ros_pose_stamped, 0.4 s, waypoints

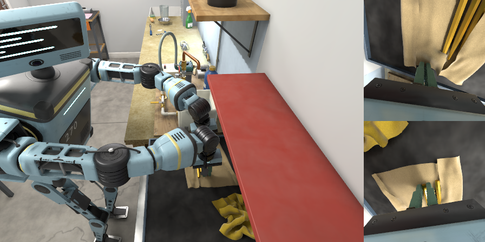R 650 -99 16, 9 1 -100, -98 -17 -10, 12. L 652 72 17, 24 4 -97, -96 -16 -24, 4. Base. Camera 590 -599 746, -6 74 -67, 100 9 0
right_pose: {position: {x: 0.6495, y: -0.0994, z: 0.0158}, orientation: {x: -0.766, y: 0.641, z: -0.031, w: 0.036}}
right_gripper: {position: 0.0119}
left_pose: {position: {x: 0.6523, y: 0.0720, z: 0.0172}, orientation: {x: -0.758, y: 0.641, z: -0.078, w: 0.092}}
left_gripper: {position: 0.0042}
base: {forward: 0.0000, left: 0.0000, turn_left: 0.000}

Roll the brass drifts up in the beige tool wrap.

right_gripper: {position: 0.0000}
left_pose: {position: {x: 0.6521, y: 0.0720, z: 0.0129}, orientation: {x: -0.758, y: 0.641, z: -0.078, w: 0.092}}
left_gripper: {position: 0.0071}
